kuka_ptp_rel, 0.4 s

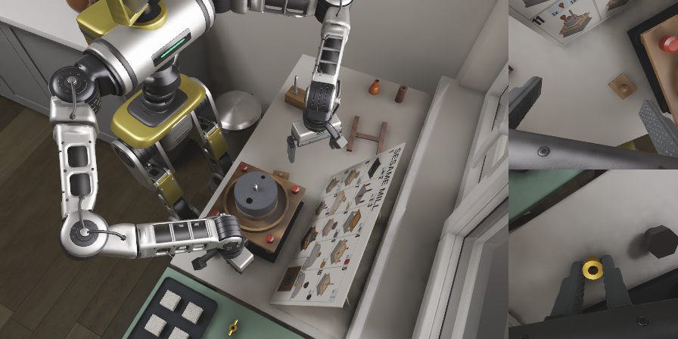R joints 68 44 -98 94 -108 68 -30, 428 -209 16, -1 0 -100, -100 9 1, 21. L joints 83 37 -93 102 82 -83 35, 432 129 151, 0 0 -100, -52 -86 0, 110. Torso joints 464. Base. Camera 716 -427 1033, -36 40 -85, 78 62 -3

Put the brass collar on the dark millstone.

R: PTP_REL {A1 8.41, A2 4.42, A3 3.86, A4 8.93, A5 6.17, A6 9.54, A7 -5.81}
R: GRIP(10.8)
